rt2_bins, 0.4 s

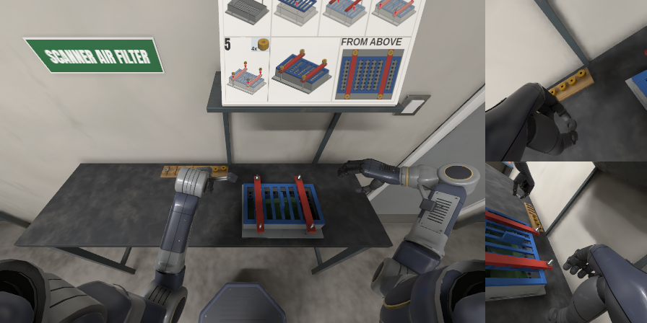R 453 -378 181, 21 31 -93, 53 76 38, 65, tips 15 7 124, 21 86 126, 4 87 125, -12 87 122, -28 89 109. L 469 125 123, 0 0 -100, -99 -14 0, 7, tips 15 -31 125, 15 -62 125, 6 -45 63, -10 -43 56, -22 -42 51. Base. Head 0 49. Camera 111 -1 685, 66 0 -75, 0 -100 0

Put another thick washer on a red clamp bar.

0 128 128 128 128 128 128 84 128 128 128 128 128 128 128 128 128 128 128 128 128 128 128 93 77 133 128 128 82 255 128 128 128 128 128 128 128 128 128 128 128 128 128 128 128 128 128 128 128 128
